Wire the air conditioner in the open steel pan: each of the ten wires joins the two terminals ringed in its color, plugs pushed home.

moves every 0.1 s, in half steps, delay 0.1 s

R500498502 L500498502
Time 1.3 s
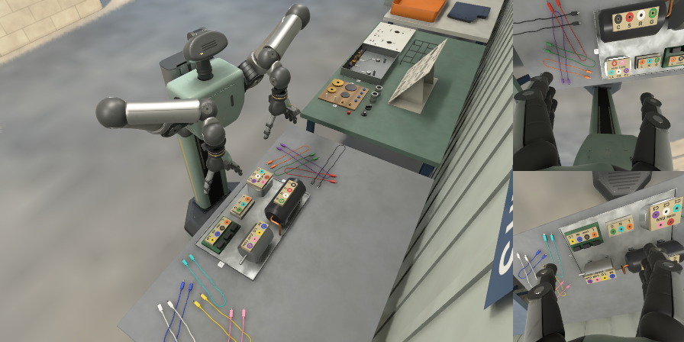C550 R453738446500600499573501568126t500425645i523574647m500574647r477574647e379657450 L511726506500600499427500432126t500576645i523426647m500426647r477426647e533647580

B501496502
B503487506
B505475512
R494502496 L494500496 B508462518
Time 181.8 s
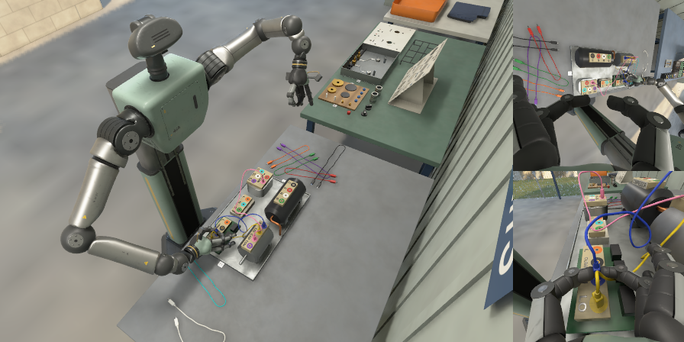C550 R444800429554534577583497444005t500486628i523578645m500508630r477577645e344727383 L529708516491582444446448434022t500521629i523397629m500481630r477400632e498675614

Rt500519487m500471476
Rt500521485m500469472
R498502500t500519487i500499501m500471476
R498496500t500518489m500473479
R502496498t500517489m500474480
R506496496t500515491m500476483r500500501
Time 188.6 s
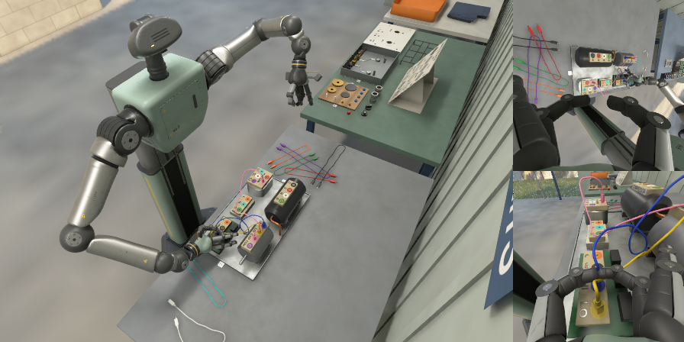C550 R444797429554533577583497444000t500493626i523588640m500503628r477586641e344727383 L529708516491582443446448434022t500521629i523397629m500481630r477400632e498675614

R494516496r500493503
R494504494t500519487i500499501m500471474r500496502
R494502496t500513492i500502499m500479483r500504498
Rt500500499i500505496m500497496r500514492
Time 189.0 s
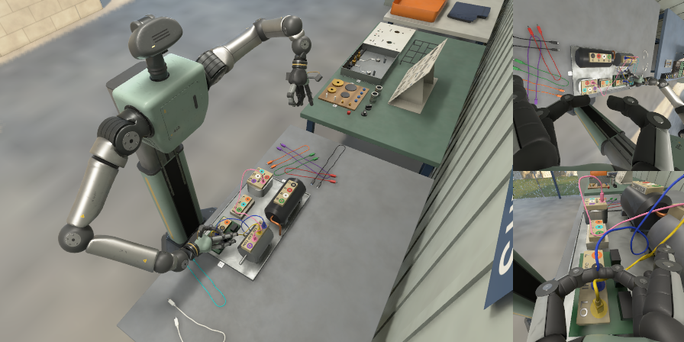C550 R444796429553535577583498444000t500492627i523588641m500503629r477580644e343726382 L529708516491582444446448434022t500521629i523397629m500481630r477400632e498675614

R494504498t500490502i500512490m500512501r500514492
Rt500488502i500512491m500515501r500513491
Rt500487503m500516502r500511491
Rm500508501r500508493
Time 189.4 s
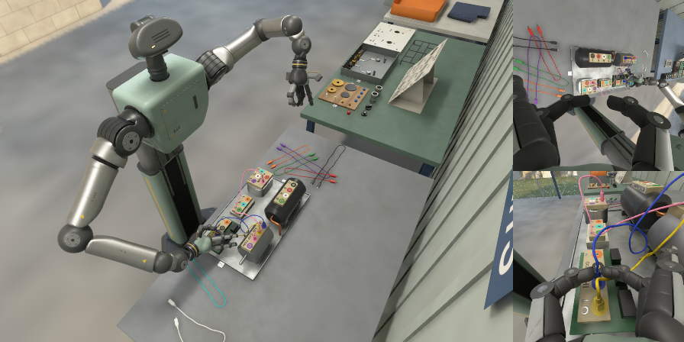C550 R444797429554535577583498444012t500484628i523595635m500514630r477596635e343726382 L529708516491582444446448434022t500521629i523397629m500481630r477400632e498675614

Rt500497500i500506494m500502500
R498496500i500504496m500499500
R496480498i500504496m500499500
R494462494i500502498
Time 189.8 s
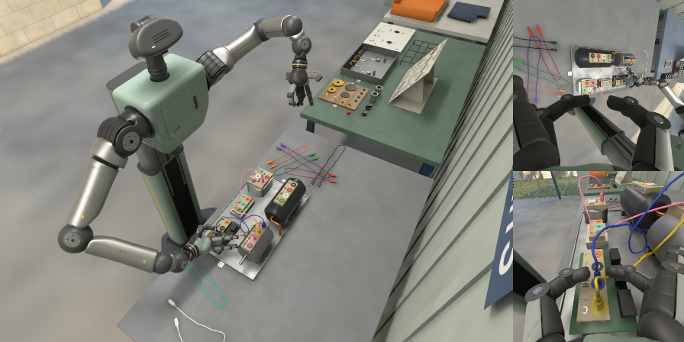C550 R444796429554534577583498444021t500479628i523599632m500518631r477602629e343726382 L529708516491582444446448434022t500521629i523397629m500481630r477400632e498675614

R485454483t500500501
R474450467m500501500
R468450458
R463450452498498498500i500503498
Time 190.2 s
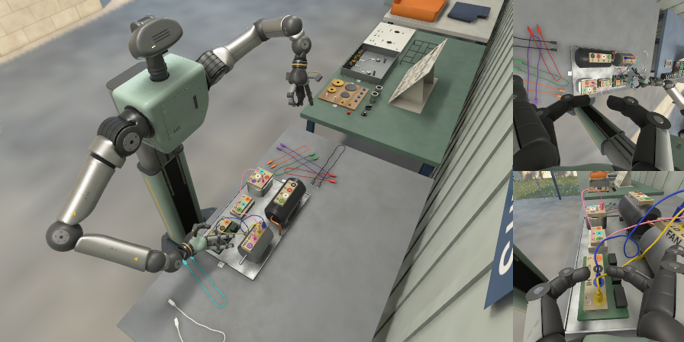C550 R439785422554535577582498443022t500479629i523598633m500519631r477602629e337714379 L529708516491582444446448434022t500521629i523397629m500481630r477400632e498675614

R468454458494492492500
R472456462485482485500i500504496
R476466467477472477500i500503497
R476474465468464470500
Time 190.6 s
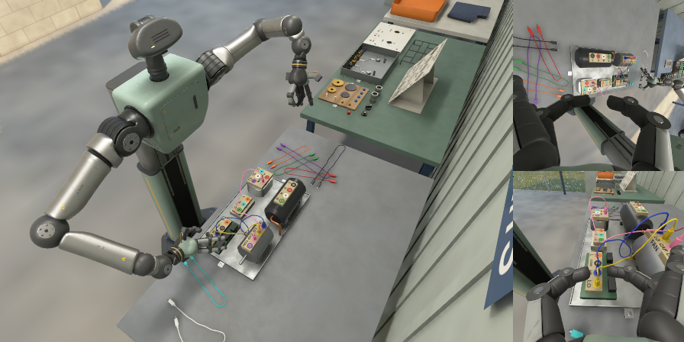C550 R434777414549537579587487452022t500479629i523601631m500519631r477602629e335705376 L529708516491582444446448434022t500521629i523397629m500481630r477400632e498675614

R476486467468458466500
R476494469470456466500
R480500469470456464500
R482506471472456464500
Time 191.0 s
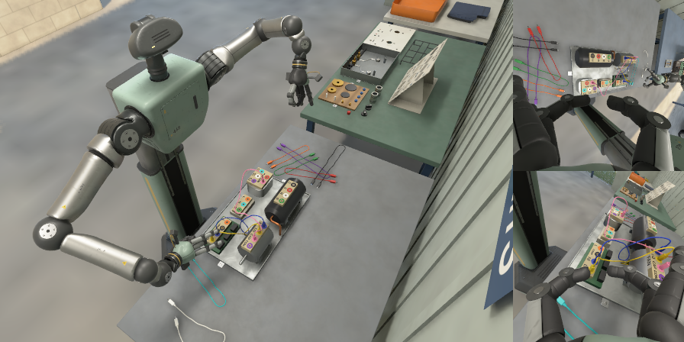C550 R429774407535545582589457485022t500479629i523602629m500519631r477602629e340703373 L529708516491582444446448434022t500521629i523397629m500481630r477400632e498675614

R483508475474452463500e549512483
R483510477478452463500e555502479
R485512477480452463500e555492479
R487512479482452463500e557488479
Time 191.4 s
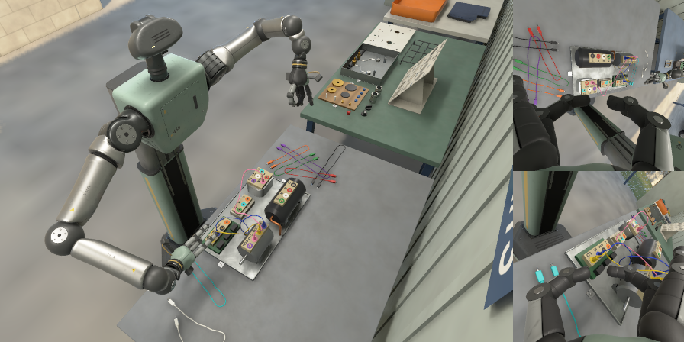C550 R425776401520551584572434523022t500479629i523602629m500519631r477602629e349704370 L529708516491582444446448434022t500521629i523397629m500481630r477400632e498675614

R487512481484450463500e557486481
R487512479486450463500e557480483
R487512479488450463500e555472485
R487512479488450463500e557468483
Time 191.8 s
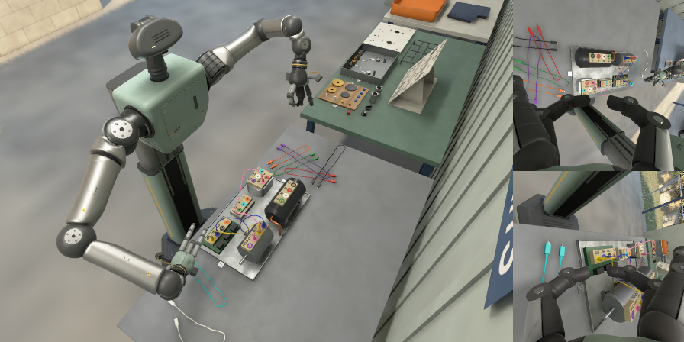C550 R422779396505556582537423551022t500479629i523602629m500519631r477602629e360701366 L529708516491582444446448434022t500521629i523397629m500481630r477400632e498675614

R485512481492450460500e555470485
R485512481494448460500e555468489
R485514479496450460500e554470491
R485514477498450460500e554466495
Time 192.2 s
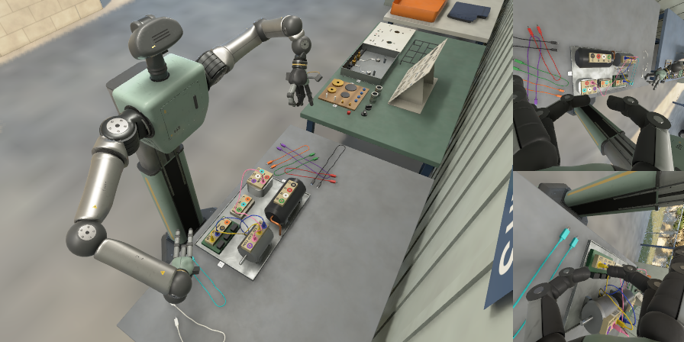C550 R419782390490561578487421560022t500479629i523602629m500519631r477602629e374692363 L529708516491582444446448434022t500521629i523397629m500481630r477400632e498675614

R483514477500450458500e552466493
R483514477502452458500e546468497
R481514477502452458500
R483514475502452460500
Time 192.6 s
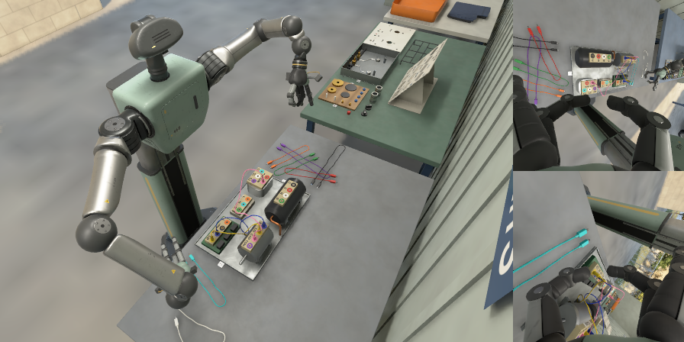C550 R416785386483564575449429549022t500479629i523602629m500519631r477602629e381687362 L529708516491582444446448434022t500521629i523397629m500481630r477400632e498675614

R483516475504452460500
R483516475504452460500
R485516475502450460500
R485514477502450462500
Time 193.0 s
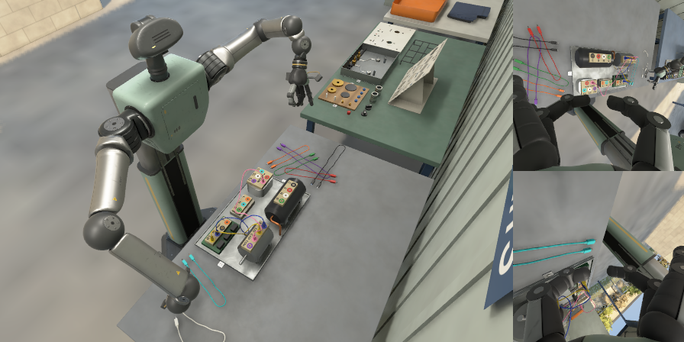C550 R412789379476569569414452518022t500479629i523602629m500519631r477602629e388684363 L529708516491582444446448434022t500521629i523397629m500481630r477400632e498675614

R483514477500448464500e510498501
R483514475498446466500e502504502
R483516475498444470500
R485516475496444472500e508498500
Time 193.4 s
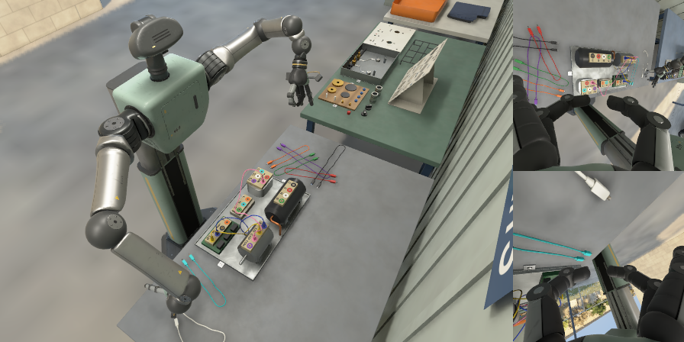C550 R409792374470574559405473485022t500479629i523602629m500519631r477602629e389684363 L529708516491582444446448434022t500521629i523397629m500481630r477400632e498675614

R485516475497442474500e504498500
R482516473495440478500e500502500
R482518471495440480500e498504500
R482518469495444484500
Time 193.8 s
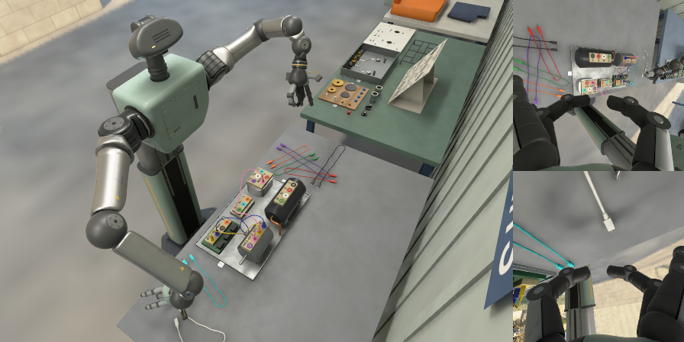C550 R405796367461582542417488446022t500479629i523602629m500519631r477602629e389684363 L529708516491582444446448434022t500521629i523397629m500481630r477400632e498675614

R480520465493452488500
R480520467494462492500e496508502
R485512481498478496500e494514500
hold
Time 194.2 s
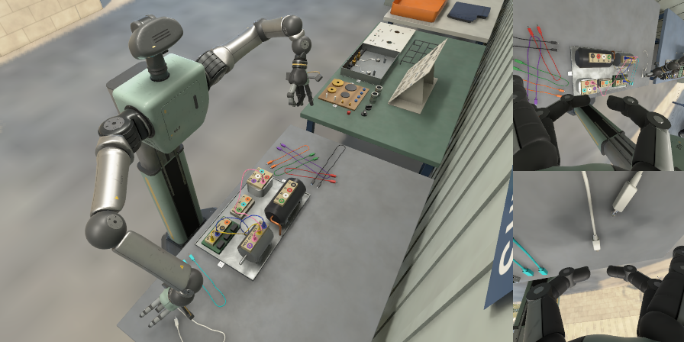C550 R401801360456586526439492421022t500479629i523602629m500519631r477602629e388685363 L529708516491582444446448434022t500521629i523397629m500481630r477400632e498675614

hold
hold
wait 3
R500500502
hold
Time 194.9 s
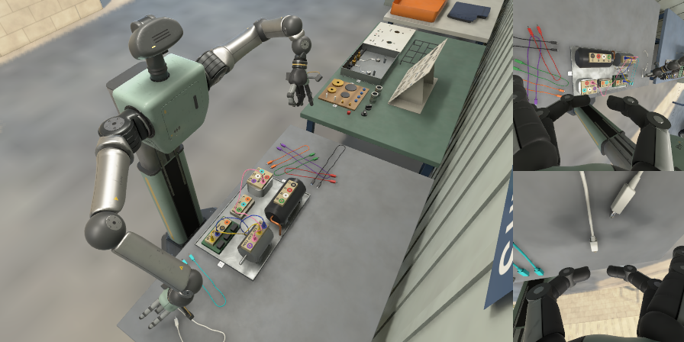C550 R401801360456586526439492421022t500479629i523602629m500519631r477602629e388685363 L529708516491582444446448434022t500521629i523397629m500481630r477400632e498675614

R498500502
hold
hold
R498506500491500484500
R498514500484498473500e410500497
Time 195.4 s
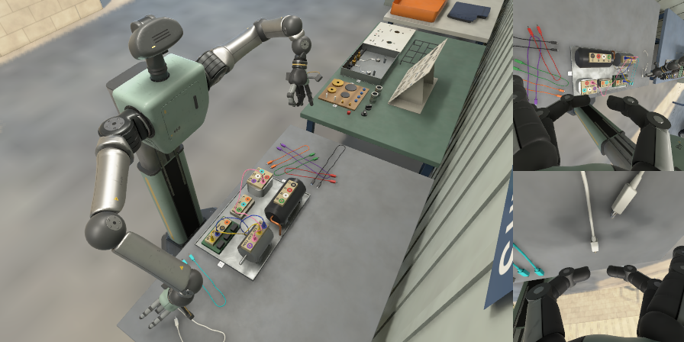C550 R402801360457587525439492421022t500479629i523602629m500519631r477602629e388685363 L529708516491582444446448434022t500521629i523397629m500481630r477400632e498675614

R496520502484498469500e402512500
R496522500486500473500e420514505
R500524498489500481500e452512505
R502524500493500490500e484512503
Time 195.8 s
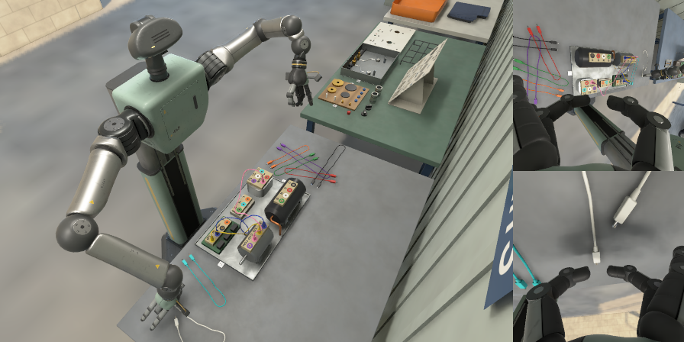C550 R402806360476596515439497421022t500479629i523602629m500519631r477602629e369686362 L529708516491582444446448434022t500521629i523397629m500481630r477400632e498676614

R502524500498500496500
R498524502
R498518502
R498512500
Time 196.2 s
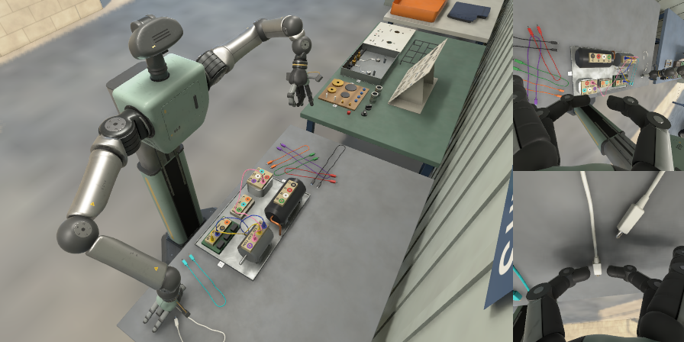C550 R402812359478597513439497421022t500479629i523602629m500519631r477602629e368689363 L529708516491582444446448434022t500521629i523397629m500481630r477400632e498675614

R496510500
R498508502
R500504502
hold
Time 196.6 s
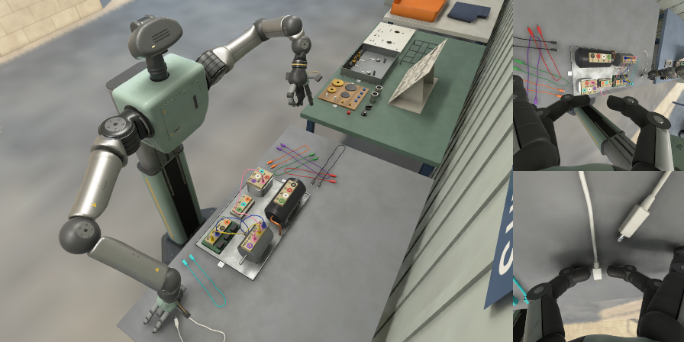C550 R402814359478597513439497421022t500480628i523603629m500519631r477602629e369690363 L529708516491582444446448434022t500521629i523397629m500481630r477400632e498675614

Rt500501500m500498500
Rt500504500m500495500
hold
Rm500495500
Rt500503501m500495500
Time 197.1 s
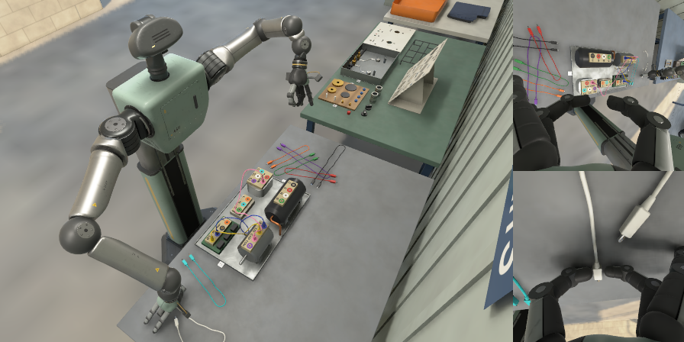C550 R402814359478597513439497421014t500483628i523603628m500515630r477602629e369690363 L529708516491582444446448434022t500521629i523397629m500481630r477400632e498675614

Rm500495500
Rt500503500m500495500
Rt500499500m500499499
Rt500501499i500496504m500496498r500496503
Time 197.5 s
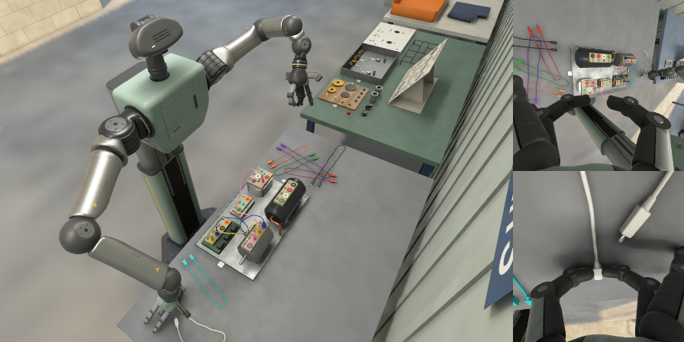C550 R402814360478597513439497421009t500485629i523603628m500511631r477602629e369690363 L529708516491582444446448434022t500521629i523397629m500481630r477400632e498675614

Ri500494505m500496497r500494505
Rt500503499m500495498r500494505
Ri500494505r500494505
Ri500494505r500494505
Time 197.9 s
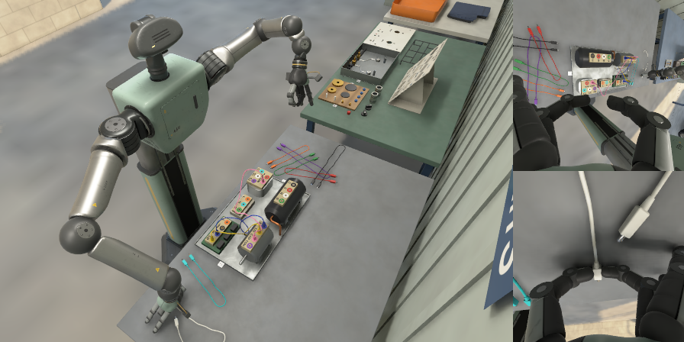C550 R402814359478597512439496421008t500485628i523602630m500511630r477597634e369690363 L529708516491582444446448434022t500521629i523397629m500481630r477400632e498675614

Rm500495498r500493505
Rr500493504
R498498502t500504498i500494505m500493496r500495503
R498486502t500508496m500487492r500496502
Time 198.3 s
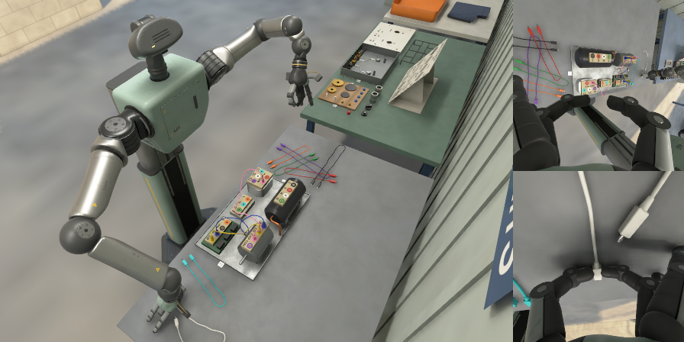C550 R402814359478597512439496421008t500485628i523601630m500510630r477589639e369690363 L529708516491582444446448434022t500521629i523397629m500481630r477400632e498675614

R498472500502500498500t500513493i500494505m500481487r500495503
R498458500502504494500t500511494i500494505m500482489r500493504
R498446502504510492500t500508496i500493505m500487493r500493504
R498442502505514488500t500505498i500493505m500490495r500494503
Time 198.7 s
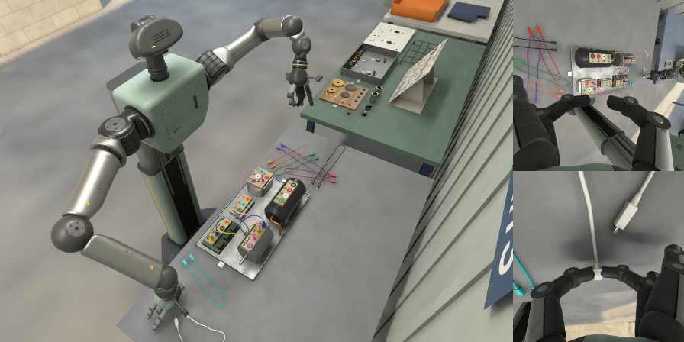C550 R402806359482597514436499423007t500486628i523594637m500510630r477582643e362686363 L529708516491582444446448434022t500521629i523397629m500481630r477400632e498675614

R500438500503516484500i500493504
R498428500503516482500i500494504
R498414500501514482500t500506497i500494503
R498398500501516478500i500495503m500489494r500499500
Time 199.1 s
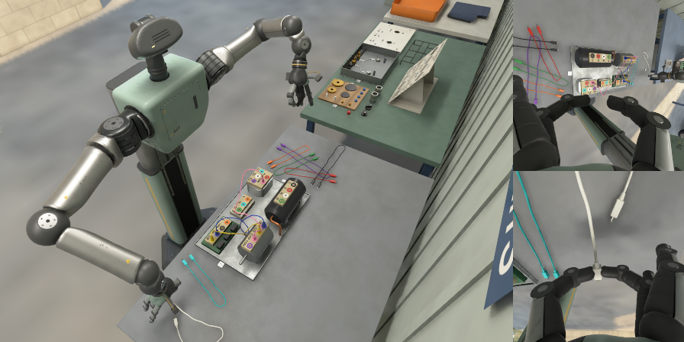C550 R402793359495598517429509430007t500486628i523587641m500510630r477579645e350683366 L529708516491582444446448434022t500521629i523397629m500481630r477400632e498675614

R498392500501518474500t500508496m500487492
R498386500498518472500t500509495i500497501m500485491
R498384502496516472500t500510494m500483489
R498388502494514470500t500512493m500481487
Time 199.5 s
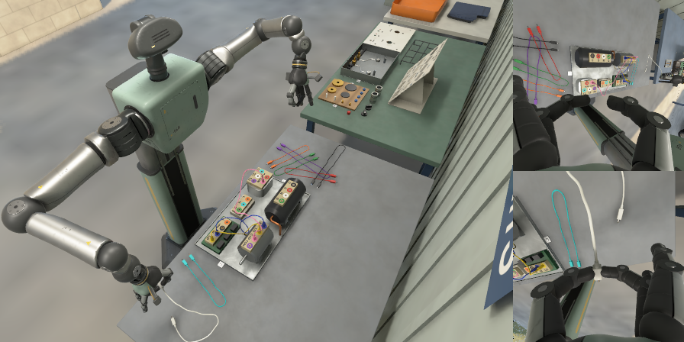C550 R403766359519597515423524440007t500486628i523581644m500510630r477577645e325684379 L529708516491582444446448434022t500521629i523397629m500481630r477400632e498675614

R500386502492514468500t500513492i500497501m500480486e433506556
R500386502488510471500e441492557
R498384502484506473500e449484553
R500388502483502475500e457476553
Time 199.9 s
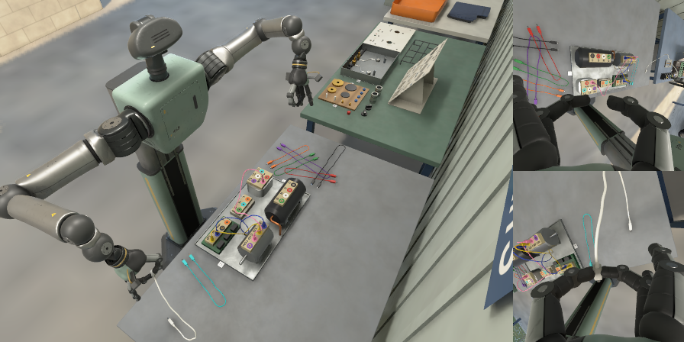C550 R403742359541591504425536444006t500486628i523578645m500510630r477577645e311684392 L529708516491582444446448434022t500521629i523397629m500481630r477400632e498675614

R500388500481500475500e459468552
R500400502481496479500e467462548
R502406502481494483500e472458542
R510414503481494483500e480468535
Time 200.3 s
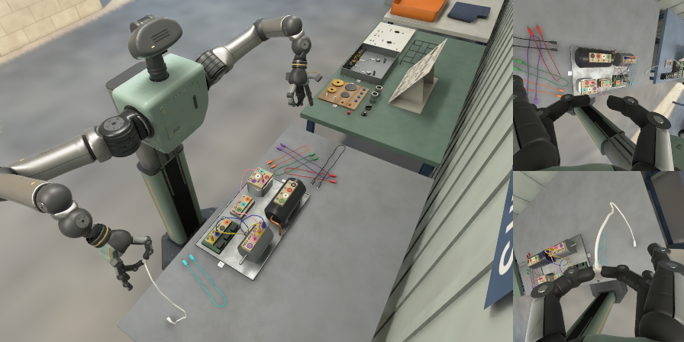C550 R404719359554584492432538437006t500486628i523578645m500510630r477577645e303676402 L529708516491582444446448434022t500521629i523397629m500481630r477400632e498675614

R520418507481492483500e487488521
R531416512481488483500e498504502
R539420516479486483500
R549424517479482483500t500509495i500498501m500484490r500499501
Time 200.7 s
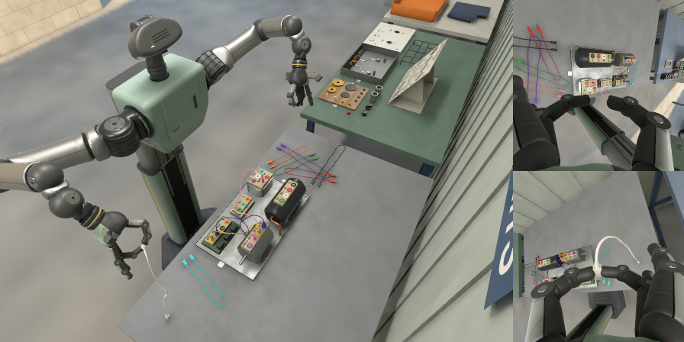C550 R409704361564576485441536428006t500486628i523578645m500510630r477577645e302674404 L529708516491582444446448434022t500521629i523397629m500481630r477400632e498675614

R553434519481480487500t500506497m500489494r500498501
R564440524481480489500t500505497m500490494r500499501
R574446528481482487500
R586442531479482485500r500501500
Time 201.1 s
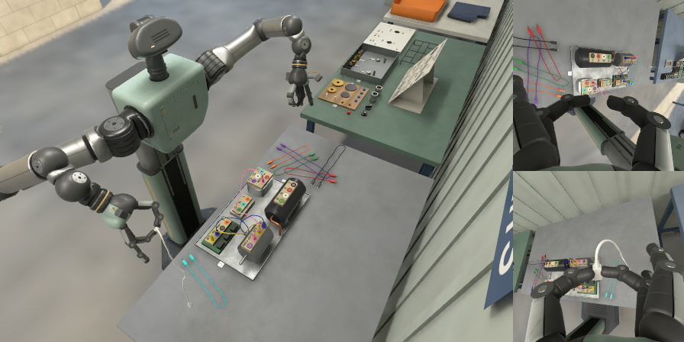C550 R423690365572567484455529416007t500486628i523577645m500510631r477577646e306675398 L529708516491582444446448434022t500521629i523397629m500481630r477400632e498675614

R594440535479480485500
R602438538479480485500
R604438536481480483500i500501500
R604438536485482483500
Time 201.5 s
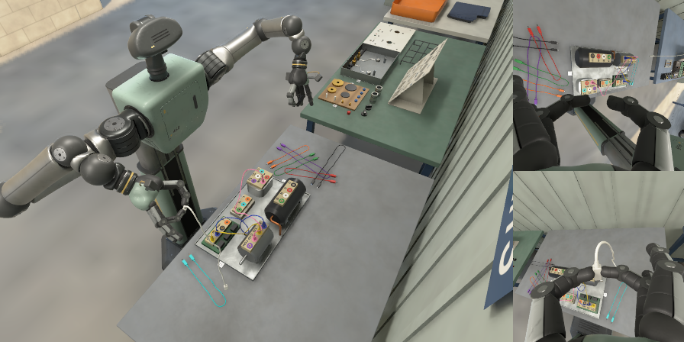C550 R444676372581556486471519406007t500486628i523577646m500510631r477578646e320674383 L529708516491582444446448434022t500521629i523397629m500481630r477400632e498675614

R600444536489484485500t500506497m500489494
R600454538491484484500e601498448
R602464536493486484500m500490494e598492462
R602476536497488486500m500489494
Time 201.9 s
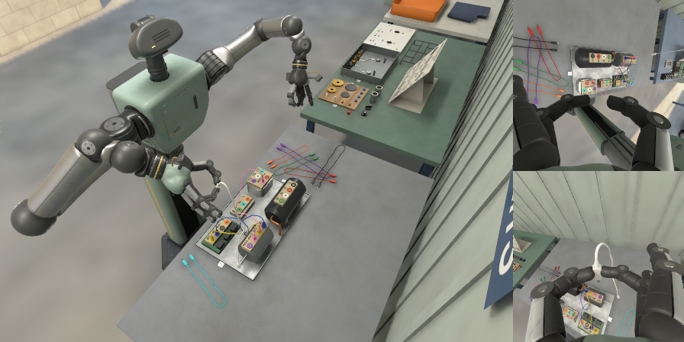C550 R470665381589545494486514402007t500486628i523578645m500510631r477578646e349674367 L529708516491582444446448434022t500521629i523397629m500481630r477400632e498675614

R594490535499490488500t500508496m500487492
R557496521t500509495m500485490r500500499
R519498509500498496500t500510494m500483489
Rt500509495m500484490
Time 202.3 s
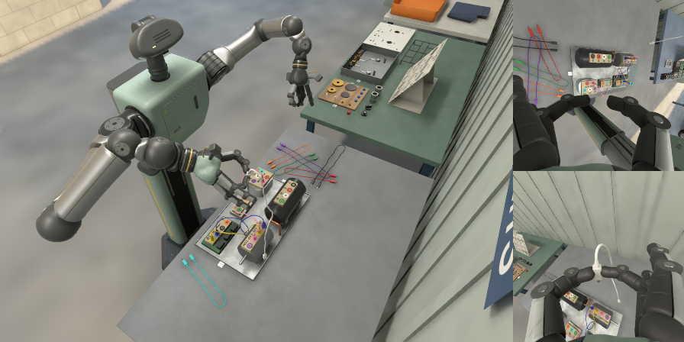C550 R484663386591540498492514401007t500486628i523578645m500510630r477577645e362674363 L530708516491582444446448434022t500521629i523397629m500481630r477400632e498675614

Rt500506497i500499500m500490494r500499500
Rr500500501
hold
R502500500i500501500
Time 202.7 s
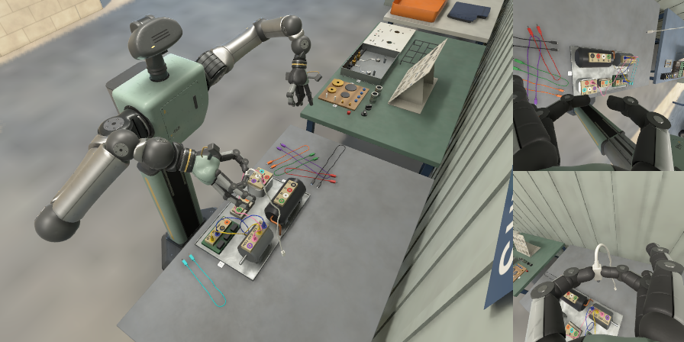C550 R483663386592540498492514401007t500486628i523577646m500510630r477577645e361675363 L529708516491582444446448434022t500521629i523397629m500481630r477400632e498675614

R533502512504498498500
R572506526508494496500
R598518534510492495500r500501499
R606530536510494497500m500489494
